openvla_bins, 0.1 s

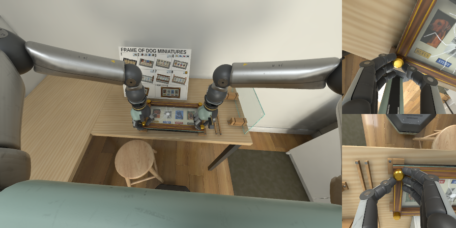R 166 54 684, -4 59 81, -100 1 -6, 12, tips 0 -15 143, 23 16 146, 0 15 146, -23 13 145. L -143 52 685, -3 59 81, 97 -20 17, 15, tips 0 15 144, 23 -15 146, 0 -18 147, -23 -13 145. Base. Head 4 54. Camera 646, 0 -58 -82

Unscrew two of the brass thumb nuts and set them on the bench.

127 129 127 129 103 94 0 128 128 128 128 127 128 128 128 128 128 128 128 129 127 128 128 104 94 1 128 127 128 128 128 128 128 129 128 128 128 128 128 128 128 128 128
